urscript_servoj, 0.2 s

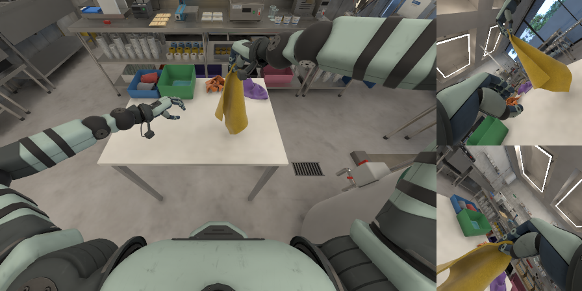R joints 144 25 45 97 18 3 -37, 617 -48 1152, 41 23 -88, 77 43 47, 0, tips 13 31 105, 20 40 105, 5 41 106, -11 38 103. L joints 103 65 66 108 1 -7 -83, 563 156 997, 35 -52 -78, -59 52 -61, 29, tips 13 -19 104, 17 -60 105, 3 -62 105, -10 -62 102. Torso joints 691. Base. Head 0 56. Camera 126 1 1412, 56 0 -83, 0 -100 0
servoj([2.5091, 0.4351, 0.7866, 1.6935, 0.3088, 0.0507, -0.6416]) # right
rq_move(255) # right
set_thumb([0.013, 0.031, 0.105]) # right
set_index([0.020, 0.040, 0.105]) # right
set_middle([0.005, 0.041, 0.106]) # right
set_ring([-0.011, 0.038, 0.103]) # right
servoj([1.7954, 1.1431, 1.1497, 1.8819, 0.0212, -0.1301, -1.4554]) # left
rq_move(163) # left
set_thumb([0.013, -0.019, 0.104]) # left
set_index([0.017, -0.060, 0.105]) # left
set_middle([0.003, -0.062, 0.105]) # left
set_ring([-0.010, -0.062, 0.102]) # left
set_torso([0.691])
set_base([0.000, 0.000, 0.0000])
set_head([0.0000, 0.9778])

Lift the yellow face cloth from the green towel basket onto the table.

servoj([2.5270, 0.4065, 0.7894, 1.6931, 0.3674, 0.0715, -0.5800]) # right
set_thumb([0.014, 0.050, 0.097]) # right
set_index([0.016, 0.029, 0.100]) # right
set_middle([0.004, 0.034, 0.103]) # right
set_ring([-0.011, 0.039, 0.102]) # right
servoj([1.7627, 1.1452, 1.1571, 1.9296, -0.0215, -0.0132, -1.3791]) # left
rq_move(152) # left
set_thumb([0.013, -0.017, 0.104]) # left
set_index([0.017, -0.062, 0.105]) # left
set_base([0.000, 0.000, -0.0001])
